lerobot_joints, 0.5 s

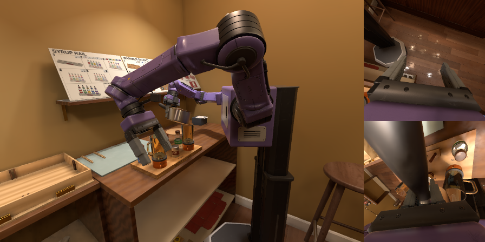R joints 81 58 117 120 -46 -102 -47, 438 -123 231, 9 43 -90, -61 -69 -39, 29. L joints 160 47 14 104 -5 -132 46, 372 403 235, -51 22 -83, 40 92 0, 88. Torso joints 755. Base. Camera 241 820 428, 13 -96 -23, -99 -12 -4
{"right_j1.pos": 81.3, "right_j2.pos": 57.8, "right_j3.pos": 116.9, "right_j4.pos": 120.4, "right_j5.pos": -45.8, "right_j6.pos": -101.6, "right_j7.pos": -46.5, "right_grip.pos": 30, "left_j1.pos": 159.5, "left_j2.pos": 47.1, "left_j3.pos": 14.4, "left_j4.pos": 104.4, "left_j5.pos": -5.3, "left_j6.pos": -132.2, "left_j7.pos": 46.1, "left_grip.pos": 94, "t1.pos": 754.5, "forward.pos": 0.0, "left.pos": 0.0, "turn_left.pos": 0.0}

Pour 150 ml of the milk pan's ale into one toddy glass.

{"right_j1.pos": 78.1, "right_j2.pos": 61.5, "right_j3.pos": 120.2, "right_j4.pos": 123.3, "right_j5.pos": -48.9, "right_j6.pos": -94.2, "right_j7.pos": -51.7, "right_grip.pos": 0, "left_j1.pos": 159.7, "left_j2.pos": 47.2, "left_j3.pos": 14.3, "left_j4.pos": 104.6, "left_j5.pos": -5.4, "left_j6.pos": -132.2, "left_j7.pos": 46.2, "left_grip.pos": 94, "t1.pos": 754.8, "forward.pos": 0.0, "left.pos": 0.0, "turn_left.pos": 0.0}
